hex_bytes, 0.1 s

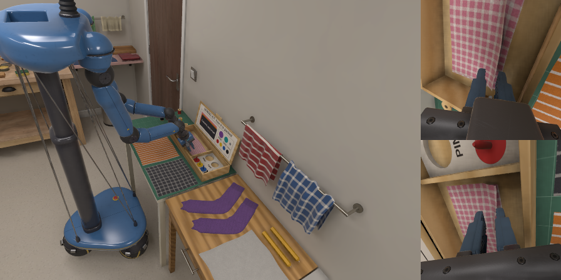R -23 1059 1298, 36 91 21, -79 42 -45, 18. L -102 1059 1436, 36 91 21, -79 42 -45, 18. Base. Camera 1108, 6 60 80, 99 -10 0

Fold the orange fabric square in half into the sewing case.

7FE7D67347D88077FDBDC7FB7DF72F7D78067FDBDB800800800
